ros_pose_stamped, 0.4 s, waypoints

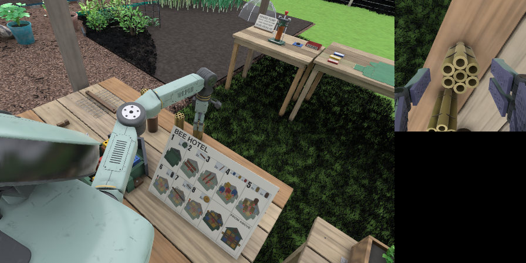R 887 -3 110, 0 1 -100, -98 -21 0, 76. Base. Camera 96 -261 821, 69 23 -68, 40 -91 10
pose: {position: {x: 0.8873, y: -0.0029, z: 0.1099}, orientation: {x: -0.778, y: 0.628, z: 0.002, w: 0.002}}
gripper: {position: 0.0760}
base: {forward: 0.0000, left: 0.0000, turn_left: 0.000}

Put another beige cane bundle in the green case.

pose: {position: {x: 0.8869, y: -0.0020, z: 0.1028}, orientation: {x: -0.779, y: 0.627, z: 0.001, w: 0.002}}
base: {forward: 0.0000, left: -0.0001, turn_left: 0.000}
